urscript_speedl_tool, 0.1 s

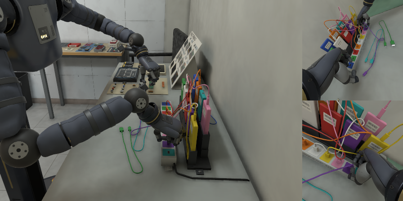R 66 474 655, 1 98 22, 100 -2 1, 6, tips 17 33 104, 18 65 108, 7 43 72, -10 41 62, -21 39 58. L -11 405 992, 0 99 -13, -66 10 75, 17, tips 17 -23 106, 17 -67 108, 6 -43 74, -10 -40 66, -21 -40 59. Base. Camera 1265, 0 44 90, 100 -1 0

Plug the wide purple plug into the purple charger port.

speedl(in_tool([0.008, -0.004, -0.058, 0.00, 0.00, 0.00]), a=5) # right
rq_move(210) # right
set_thumb([0.012, -0.014, -0.006]) # right
set_index([0.000, 0.000, 0.000]) # right
set_middle([0.000, 0.000, 0.000]) # right
set_ring([0.000, 0.000, 0.000]) # right
set_little([0.000, 0.000, 0.000]) # right
speedl(in_tool([-0.025, 0.010, 0.118, -0.16, -0.29, -0.86]), a=5) # left
rq_move(233) # left
set_thumb([0.000, 0.000, 0.000]) # left
set_index([0.006, 0.038, 0.000]) # left
set_middle([0.000, 0.000, 0.000]) # left
set_ring([0.000, 0.000, 0.000]) # left
set_little([0.000, 0.000, 0.000]) # left
set_base([0.000, 0.000, 0.00])
